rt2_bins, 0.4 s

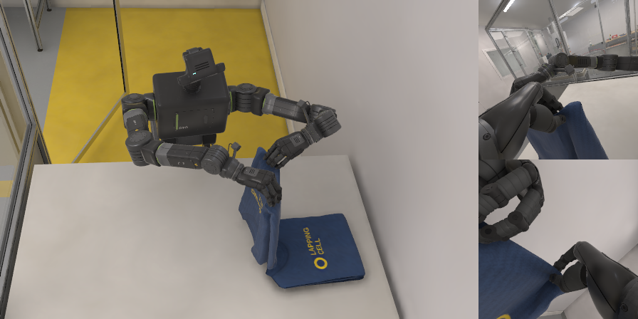R 675 163 1182, 46 47 -75, 35 69 64, 3, tips 18 35 125, 22 53 126, 9 53 128, -13 48 122, -28 49 110. L 514 184 1184, -8 -54 -84, -47 76 -45, 2, tips 14 -35 125, 21 -52 126, 1 -51 126, -12 -48 121, -27 -49 109. Base. Camera 1551 -250 2465, -62 20 -76, 22 97 8

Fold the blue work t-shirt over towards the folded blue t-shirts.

0 127 151 128 129 128 135 254 128 128 128 128 128 128 128 128 128 128 128 128 128 128 128 127 149 128 128 128 133 255 128 128 128 128 128 128 128 128 128 128 128 128 128 128 128 125 118 122
